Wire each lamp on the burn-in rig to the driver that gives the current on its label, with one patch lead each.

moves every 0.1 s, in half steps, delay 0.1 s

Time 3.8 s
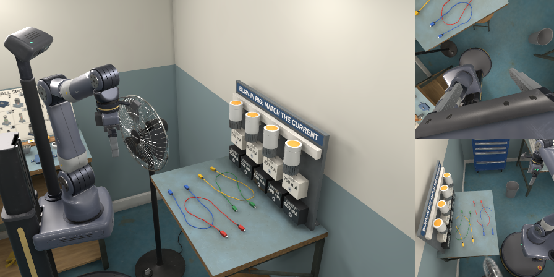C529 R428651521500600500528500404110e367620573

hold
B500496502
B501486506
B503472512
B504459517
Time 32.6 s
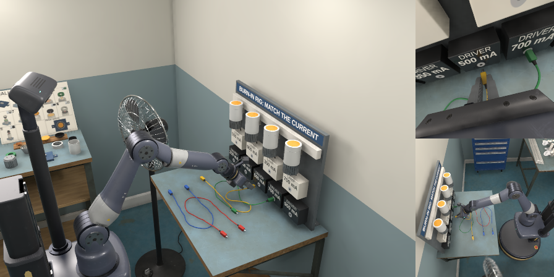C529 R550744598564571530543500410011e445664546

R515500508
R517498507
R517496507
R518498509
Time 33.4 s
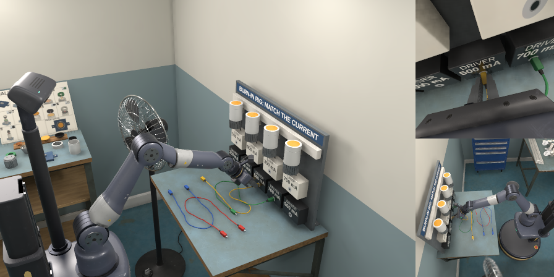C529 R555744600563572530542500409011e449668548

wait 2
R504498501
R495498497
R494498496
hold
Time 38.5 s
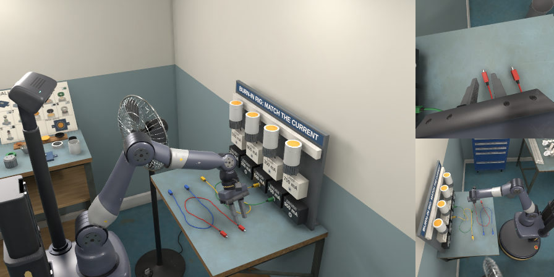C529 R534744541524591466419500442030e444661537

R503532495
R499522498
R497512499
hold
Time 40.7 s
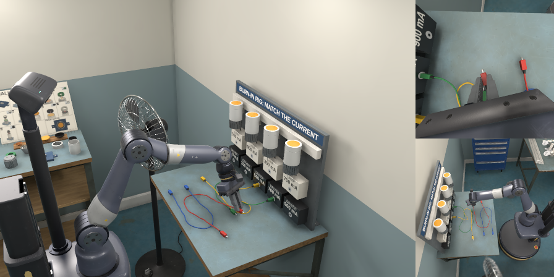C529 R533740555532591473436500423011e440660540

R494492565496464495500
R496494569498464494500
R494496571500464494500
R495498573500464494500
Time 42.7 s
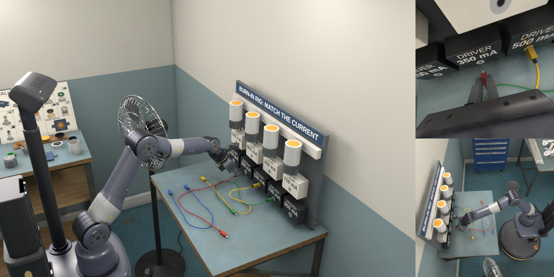C529 R537744623554580526543500410011e443668558

hold
hold
hold
R499498498497502505500
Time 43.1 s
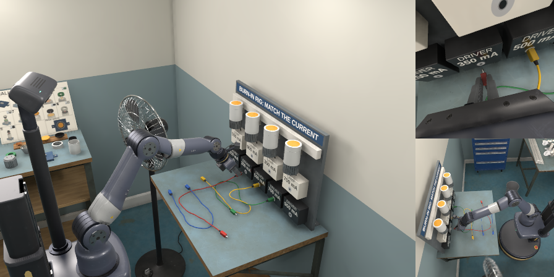C529 R538744624554580526543500410011e443669559

R499498498495502510500
R499498498494500513500
R499496498494500515500
R499496498494500515500
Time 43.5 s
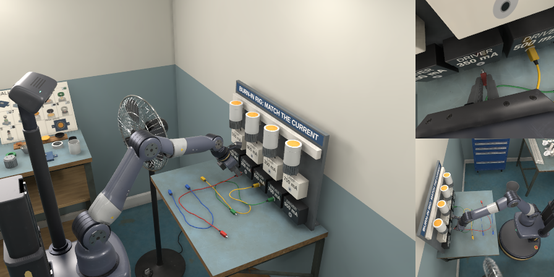C529 R538744624549584523543500410011e445671560

R499496498494500513500
R499498496494500513500
R497496499496500512500
R499496498494500513500
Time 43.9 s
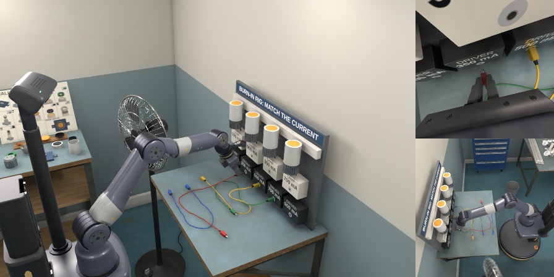C529 R538744624540590519543500410011e448675562

R499496498494500513500
R499498498494500513500
R497496497495500510500
R499496496498500507500
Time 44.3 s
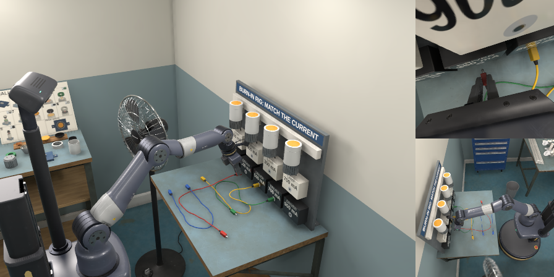C529 R538744624531594515543500410011e452680564

hold
hold
hold
R505500503499500498500
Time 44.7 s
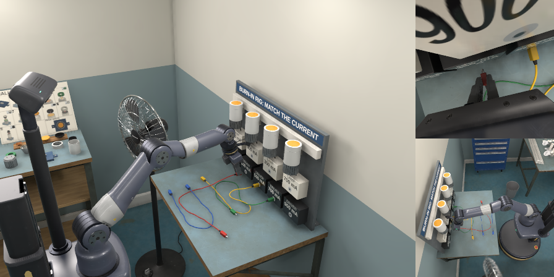C529 R538743624528595514543500410011e454682565

R512500504501500496500
R515500506
R515496506
R517498507
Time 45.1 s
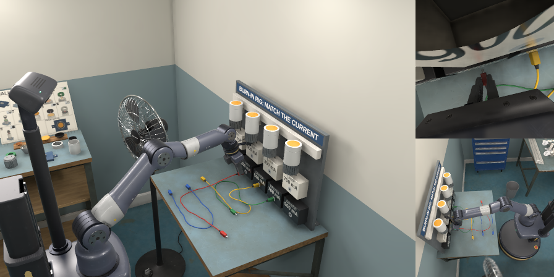C529 R540744625530594514543500410011e455684566

R519498506
R522500509
R524502509
R517502507
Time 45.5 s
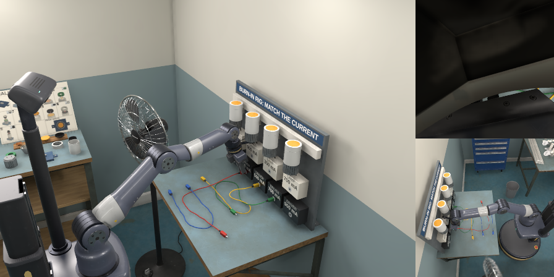C529 R543743627529595513543500410011e458690568

hold
hold
R504502501
R494502496
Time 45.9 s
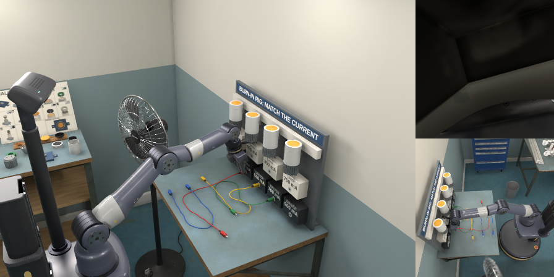C529 R543743626529595513543500410011e459692568

R492502494
hold
hold
R499498498500500500500
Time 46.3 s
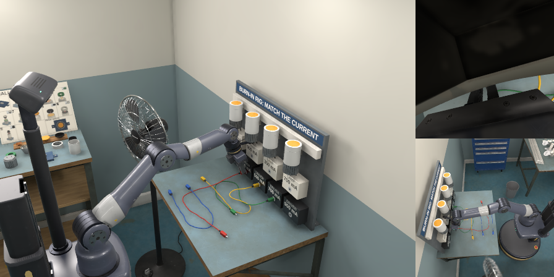C529 R543743626531594515543500410011e457687567

hold
hold
R497498497
R497498497500500500519
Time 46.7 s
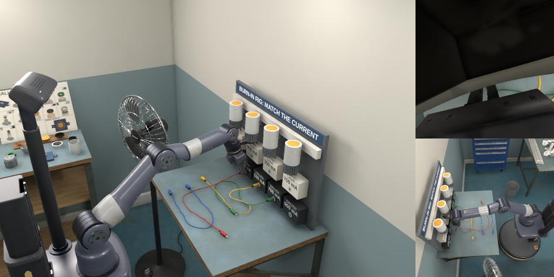C529 R543743626531594515543500410011e457687567

hold
hold
hold
R497496499
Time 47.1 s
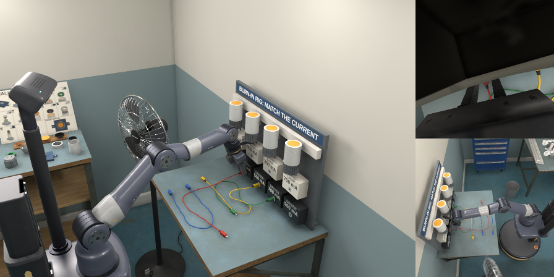C529 R543743626531594515543500410030e457687567

R485482492500496500500
R466464486500490500500
R456460481501480497500
R454470484504470494500
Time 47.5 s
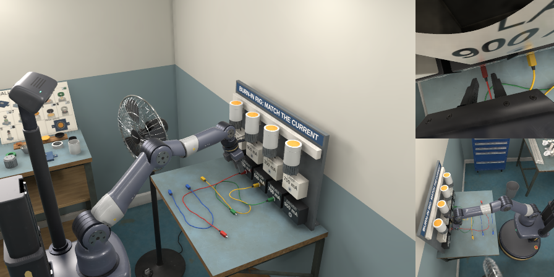C529 R538739625531594516548500412030e454682565

R457478485506464492500
R457482485506464492500
R457486485506464494500
R455488486509462495500
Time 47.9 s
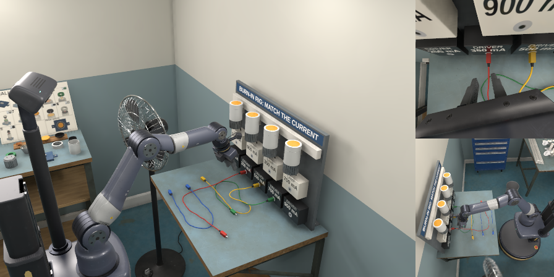C529 R529734622530591528569499427030e444669557

R453488484509462495500
R452490482509464495500
R450492483509464495500
R450492483509462495500
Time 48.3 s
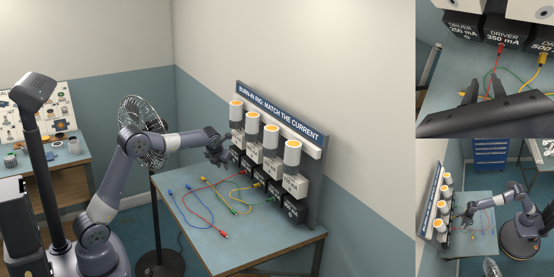C529 R519732619524588542586500449030e437661549

R450494483508462497500
R447496482509462497500
R449496481509462497500
R450498483510464499500
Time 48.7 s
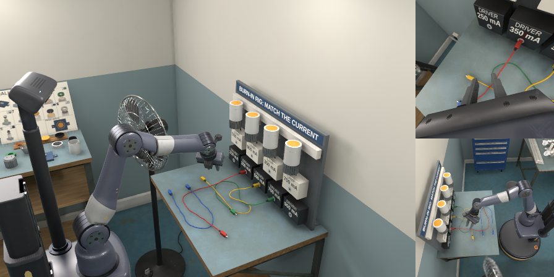C529 R508731615514584553597500475030e431656543

R450500483509464501500
R452500482508462499500
R454502484511462501500
R456504483511462501500
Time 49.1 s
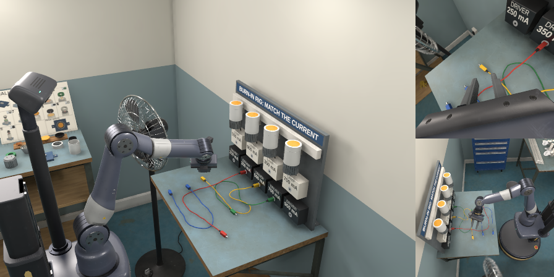C529 R497732612498580561600500503030e429654539

R458504482509462501500
R459504484509462503500
R461504486509464503500
R464506487509466503500
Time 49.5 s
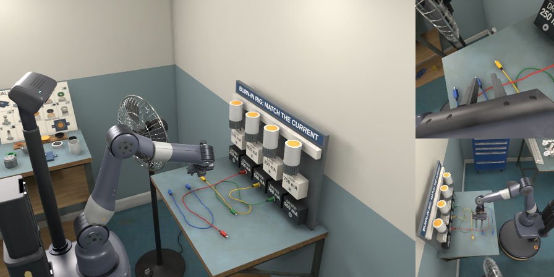C529 R488733608480575563595500531030e430654538

R468508487508470504500
R473508488506478504500
R478508491503488503500
R482512491500494500500
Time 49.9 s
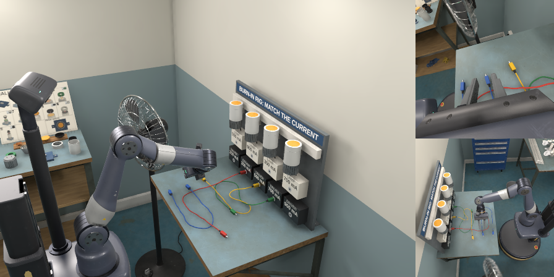C529 R482734606466571562587500549030e433656538

R488510496
R495504497
hold
R499500498
hold
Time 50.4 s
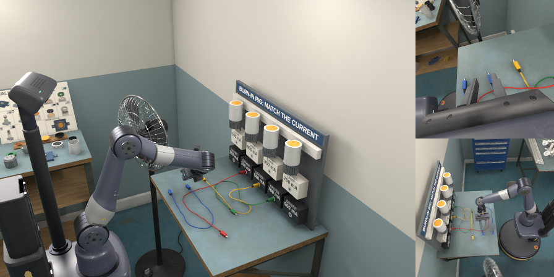C529 R480736605465571561587500550030e432655538

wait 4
R502500499
hold
hold
hold
R498516507501498502500
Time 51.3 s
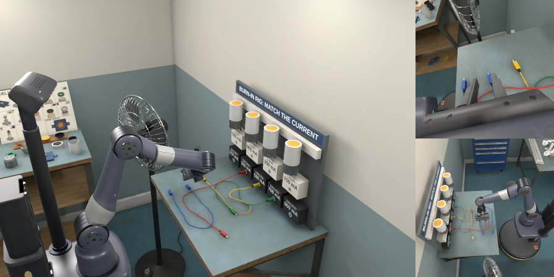C529 R480736605465571561587500550030e433656538

R498534513501494502500
R499548517500494500500
R499552517502496499500
R497546511
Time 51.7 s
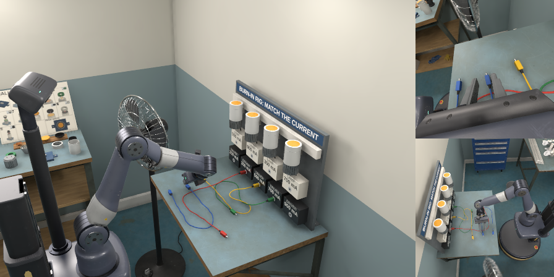C529 R480745608462571560585500553030e437658541

R499532504
R499520503
R500514500
R499508498
